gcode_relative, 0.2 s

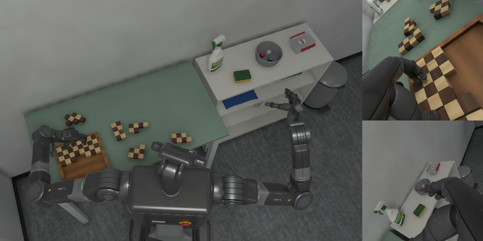R 400 -421 471, 67 60 -44, 63 -77 -9, 96, tips 15 -12 123, 21 106 124, 4 106 125, -13 107 122, -28 104 102. L 315 497 49, 0 -3 -100, -45 89 -2, 59, tips 16 -10 124, 24 -83 125, 6 -84 125, -10 -41 61, -22 -41 55. Base. Camera -327 -10 1661, 45 -1 -89, 4 -100 3

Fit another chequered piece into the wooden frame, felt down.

T2 G91 G1 X22.0 Y8.7 Z17.4 A0.2 B0.0 C5.3 S82.6
T2 M100 (thumb) -0.1 11.0 0.0
T2 M100 (index) 0.0 -11.3 0.0
T2 M100 (middle) 0.0 -11.3 0.0
T2 M100 (little) 0.7 1.4 2.8
